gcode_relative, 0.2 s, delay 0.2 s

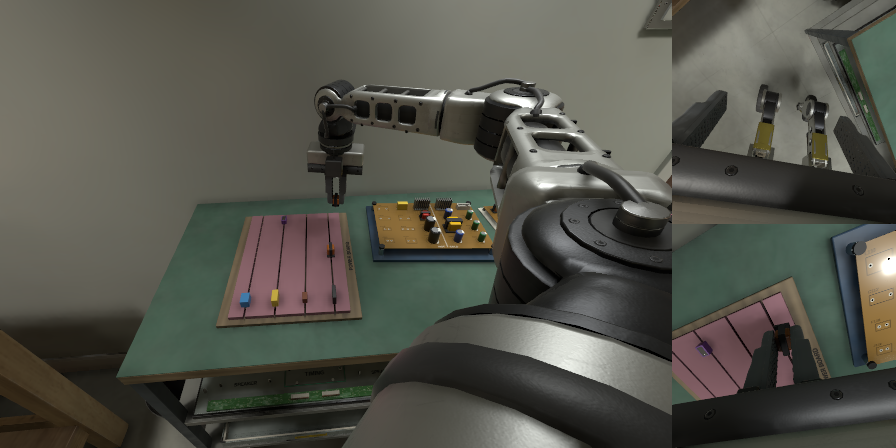R 444 -483 902, 0 0 -100, -83 -55 0, 15. L 388 113 1022, 0 0 -100, 0 -100 0, 110. Base. Head -50 40. Camera 95 -65 1275, 49 -59 -64, -77 -64 0

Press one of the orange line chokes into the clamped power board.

T1 G91 G1 X-28.0 Y-20.0 Z0.5 A-0.2 B-0.2 C-16.6 S0.0
